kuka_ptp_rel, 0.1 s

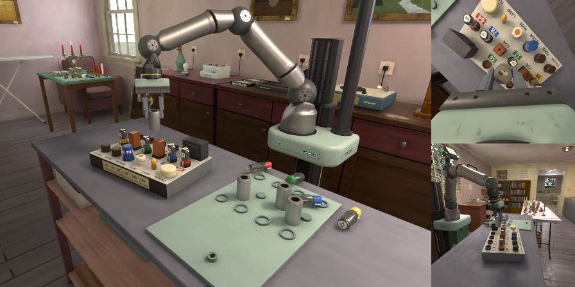R joints 48 41 34 76 -8 66 103, 603 -241 185, 13 20 -97, 85 -52 1, 38. Torso joints 476. Base. Camera 1120 555 460, -67 -65 -37, -70 71 2

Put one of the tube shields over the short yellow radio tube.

PTP_REL {A1 -0.51, A2 2.37, A3 -2.00, A4 -4.93, A5 0.99, A6 0.68, A7 3.34}
GRIP(28.2)
